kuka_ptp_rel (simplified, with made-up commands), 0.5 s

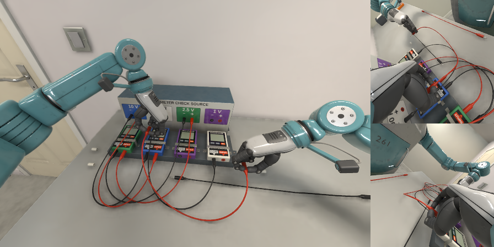R joints 88 57 -73 112 126 -59 -50, 430 -120 91, -7 29 -95, -7 95 30, 0, tips 19 36 105, 19 56 107, 6 45 62. L joints 97 30 -65 84 97 -104 -36, 514 161 122, -7 39 -92, 9 92 38, 0, tips 19 -37 106, 19 -56 107, 6 -45 63. Torso joints 215. Base. Head 6 38. Camera 194 9 421, 79 8 -61, 10 -100 0

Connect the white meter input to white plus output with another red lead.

R: PTP_REL {A1 -3.86, A2 -7.30, A3 -3.82, A4 -6.93, A5 -1.75, A6 4.64, A7 -5.27}
R: GRIP(0.4)
R: SET_thumb({thumb_x -0.8, thumb_y 0.0, thumb_z 1.0})
L: PTP_REL {A1 2.32, A2 -15.36, A3 -4.08, A4 -32.09, A5 -6.97, A6 2.27, A7 -17.87}
